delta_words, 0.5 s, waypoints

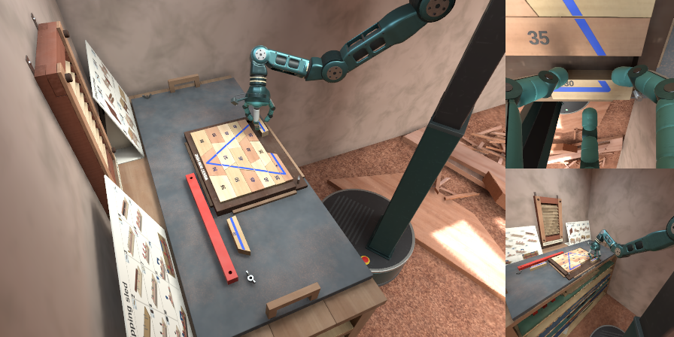R 27 794 1020, 4 100 2, 12 -3 99, 52, tips 0 -34 153, 30 17 153, -30 17 153. Base. Camera 872, 0 72 69, 100 -1 0

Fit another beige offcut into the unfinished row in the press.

R right 55 up 3 away 19 tipnear 1 tipleft 2t500500499i500500500m500500500 B500500500
